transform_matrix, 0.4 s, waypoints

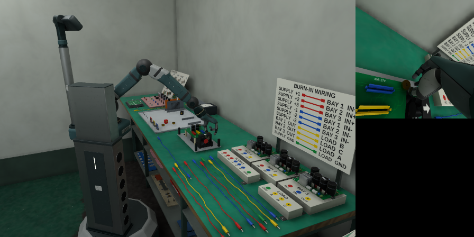R 214 -622 879, 0 0 -100, 22 -98 0, 13, tips 10 29 123, 15 70 125, 6 43 74. Base. Camera -1328 -918 1527, 90 30 -33, 31 -95 -3
matrix: 0.976 0.216 0.002 0.214 0.216 -0.976 -0.002 -0.622 0.002 0.002 -1.000 0.879; gripper: 0.013; thumb: 0.010 0.029 0.123; index: 0.015 0.070 0.125; middle: 0.006 0.043 0.074
base: 0.000 0.000 0.000

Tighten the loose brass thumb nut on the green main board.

matrix: 0.868 0.472 -0.158 0.223 0.463 -0.882 -0.093 -0.604 -0.183 0.008 -0.983 0.881; gripper: 0.022; thumb: 0.015 0.020 0.125
